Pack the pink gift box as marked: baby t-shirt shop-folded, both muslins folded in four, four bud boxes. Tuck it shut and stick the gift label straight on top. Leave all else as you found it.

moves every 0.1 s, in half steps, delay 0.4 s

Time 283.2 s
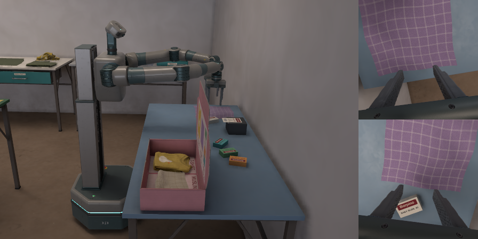C520 R569671780499600500600501499073e508603720 L570671838499600499400499501072e495599881

hold
hold
hold
hold
R497496498 L497496498
hold
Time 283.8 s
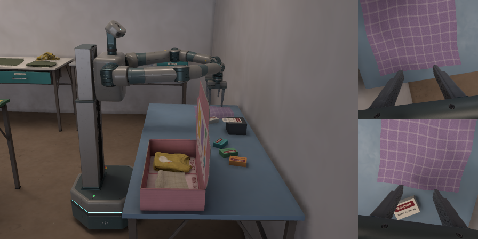C520 R571672780500600500600500498073e508604722 L572672839500600500400500501072e496601879

hold
R496502499 L497500498
R496506499 L496506499500502500500
R497518498 L497516500
R498526496500502500500 L499526502
R498536496 L499536502500502500500
R497542498 L499542502
R497546498500502500500 L497546500500502500500
R497546498 L497546500500502500500
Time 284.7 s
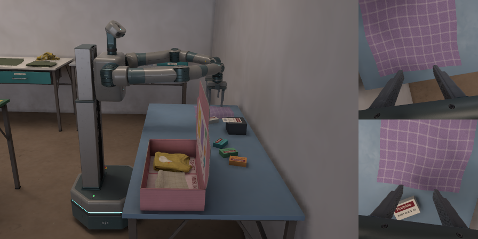C520 R571674780500600500600500498073e508604722 L572674838500600500400500502072e496601879

R497546498500502500500 L497546500
R497548498 L497546500501502498500
R497544498 L497544500
R498538499 L497538498
R497528500 L497528498
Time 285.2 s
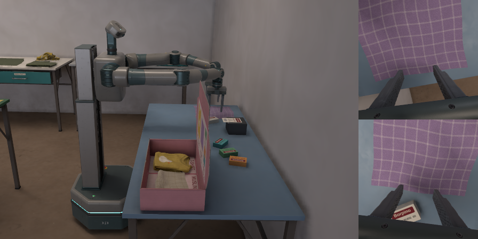C520 R571683780500600500600500497073e508609721 L572683839500600500400500503072e496606879

R497518500 L498518499
R497508498 L497508500500500500500
hold
hold
hold
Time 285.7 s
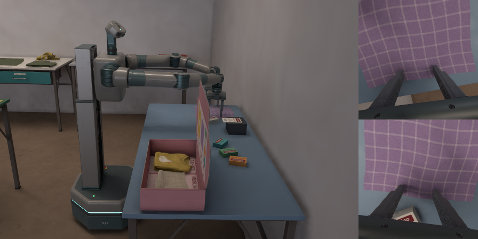C520 R571691780499600500600501496073e508614722 L572691839500600500400500504072e497611879

hold
R497500500 L498500499
R497502500 L498502499
R497504500 L498504499
R498506499 L498506499
R497506498 L497506498
R497506498 L496508499
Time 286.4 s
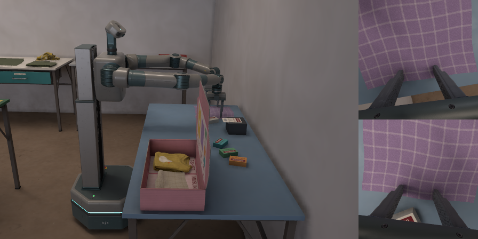C520 R571692779499600500600501496073e508615722 L572693839500600500400500504072e497612879

R497508498500502500497
L498506499
R498506499
R498506499500500500500
R498506499500500500497 L497506500500500500494
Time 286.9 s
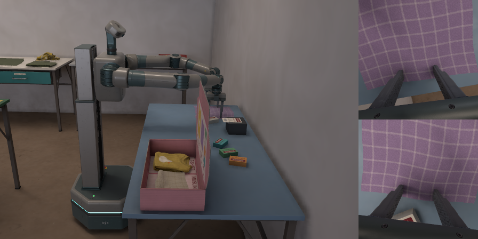C520 R571693780500600500600500496072e508616722 L572693839500600500400500504072e497612878

hold
hold
hold
R497506498500500500496 L497506500500500500497
hold
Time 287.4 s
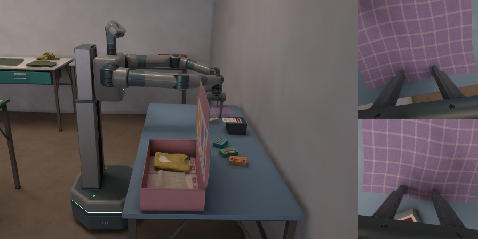C520 R571693780500600500600500496067e508616722 L572693839500600500400500504067e497612878

hold
R498504499 L498504499
R498504499500500500495 L498504499500500500495
R498506499
L497506500
hold
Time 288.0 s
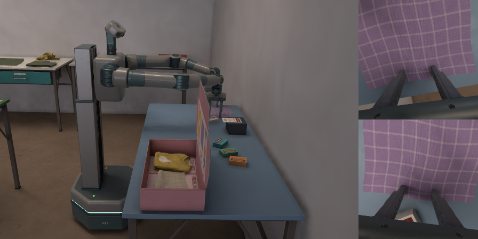C520 R571693780500600500600500496063e508616722 L572693839500600500400500504064e497612878

R497504498500500500496 L497506500500500500496
hold
R497506498
hold
R498506499500500500496 L497504500500500500495
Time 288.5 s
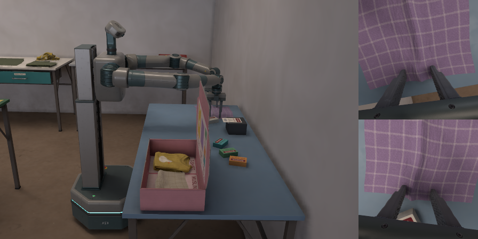C520 R571693779500600500600500496059e508616722 L572693839500600500400500504059e497612878

hold
L497506500
hold
R497506498500500500496 L497506500500500500497
hold
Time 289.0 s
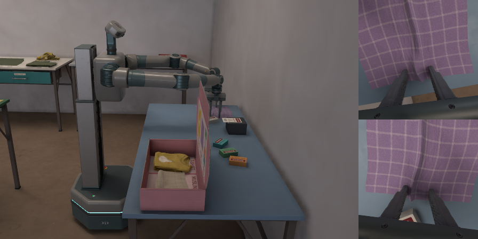C520 R571693779500600500600500496051e508616722 L572693839500600500400500504051e497612878

hold
hold
R498504499500500500496 L497506500500500500495
hold
R498506499
hold
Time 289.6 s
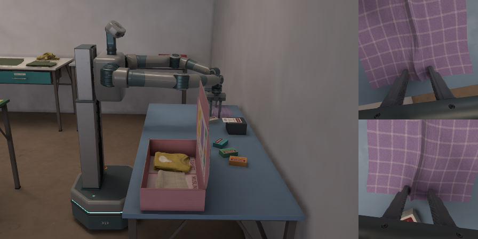C520 R571693779500600500600500495047e508616722 L572693839500600500400500504048e497612878

R497506498500500500490 L497504500500500500490
L497506500500500500490
hold
hold
R498504499500500500495 L497506500500500500495
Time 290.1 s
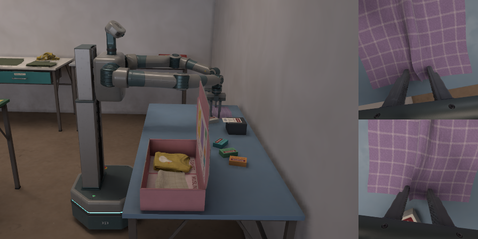C520 R571693779500600500600500495034e508616722 L572693839500600500400500504034e497612878

hold
R498506499
hold
R496506499500500500494 L497504500500500500495
hold
L497506500
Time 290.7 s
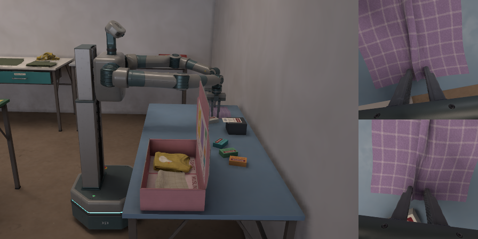C520 R571693779500600500600500495029e508616722 L572693839500600500400500504029e497612878

hold
R498506499500500500495 L497506500500500500494
hold
hold
hold
R498504499500500500495 L497506500500500500495
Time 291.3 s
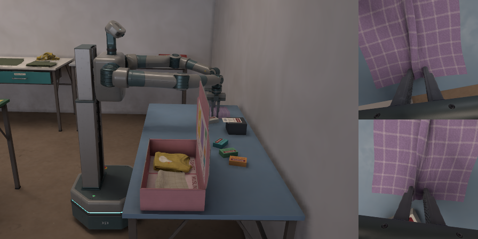C520 R571693779500600500600500495023e508616722 L572693839500600500400500504025e497612878

hold
R497506498
hold
R497506498500500500494 L497506500500500500494
hold
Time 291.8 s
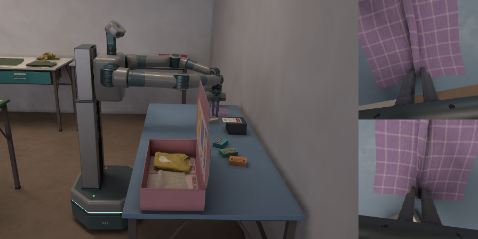C520 R571693780500600500600500496014e508616722 L572693839500600500400500504015e497612878

hold
hold
R498506499500500500495 L499506502500500500495
hold
hold
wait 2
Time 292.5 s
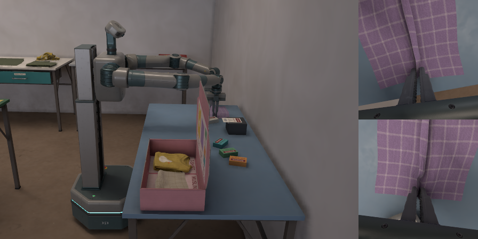C520 R571693780500600500600500496008e508616722 L572693839500600500400500504008e497612878

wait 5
R498500496 L497502500
R498494496 L499496502500498500500
R498482496500498500500 L499484502
R498466496 L498470503502496501500
R495452496500498500500 L496454502
R495442496500498500500 L497444500
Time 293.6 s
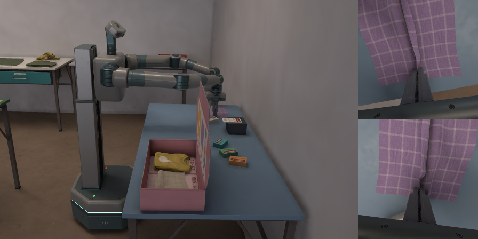C520 R571693780500600500600500496002e508616722 L572693839500600500400500504003e497613878

R495440496 L497440500
R495440496 L497440500
R495440496 L496438499
R495438496 L494438498
R495440496 L494438498
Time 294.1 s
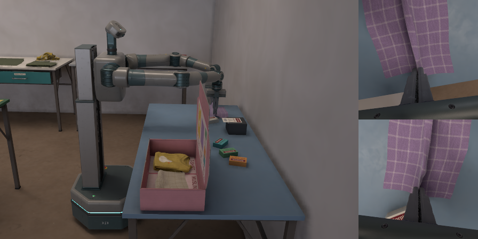C520 R571686779500600500600500497002e508612721 L572686839500600500400500503003e497609879

R494438495 L494438498
R491440495 L493440499
R489440494 L491440498
R484442495500502500500 L488442496500502500500
R476446494500506500500 L486444495500504500500
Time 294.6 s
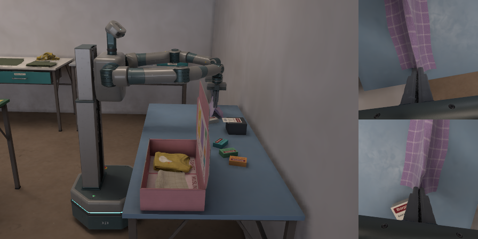C520 R570673779500600500600500498002e508605720 L572674839500600500400500503003e496603879

R468448493499508502500 L485448493500508500500
R461454492499512502500 L483454492500510500500
R455460490499514502500 L482460491500514500500
R450464489500516500500 L483464489500516500500
R446472488500516500500 L481470488502518501500
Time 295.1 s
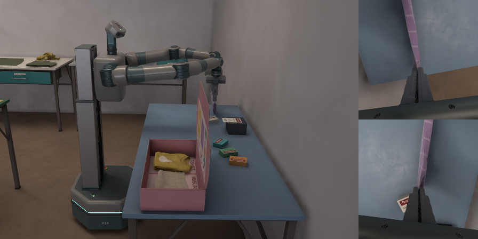C520 R568662778500600501600500496002e507599718 L570662838500600500400500504003e495596879

R443476489500518500500 L483476487502518501500
R442484490499520502500 L482482484500520500500
R439488491499522502500 L483488482501520498500
R439494491499524502500 L486492482501522498500
R439494491500524500500 L489494479501524498500
